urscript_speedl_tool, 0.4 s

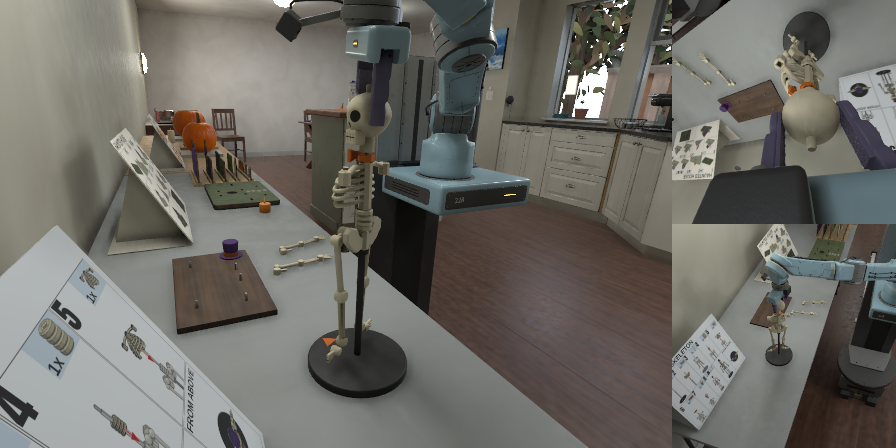R 34 7 490, -3 99 12, 21 13 -97, 50. Camera 363, 1 31 95, 100 -2 0

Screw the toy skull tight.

speedl(in_tool([0.000, 0.000, 0.000, 0.00, 0.00, 0.01]), a=5)
rq_move(35)
